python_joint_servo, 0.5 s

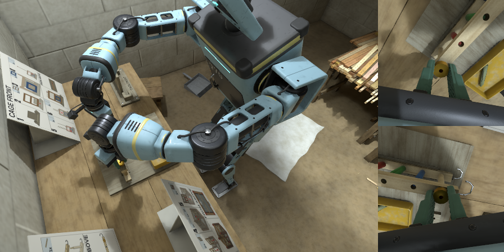R joints 115 15 -98 65 -85 84 24, 605 -98 129, 1 0 -100, 43 -90 0, 23. L joints 117 14 -101 65 -82 82 -15, 604 94 130, 0 0 -100, -90 -44 0, 23. Torso joints 441. Base. Camera 582 553 886, -29 -51 -81, -88 48 1
right.servo_j([2.009, 0.266, -1.716, 1.135, -1.479, 1.462, 0.416])
right.gripper.move(0.023)
left.servo_j([2.034, 0.252, -1.764, 1.126, -1.432, 1.439, -0.257])
left.gripper.move(0.023)
torso.move(0.441)
base.move(0.000, 0.000, 0.000)

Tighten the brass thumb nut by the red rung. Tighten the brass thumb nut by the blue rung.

right.servo_j([2.017, 0.262, -1.731, 1.125, -1.458, 1.457, 1.539])
right.gripper.move(0.001)
left.servo_j([2.021, 0.254, -1.744, 1.126, -1.456, 1.446, -1.387])
left.gripper.move(0.000)
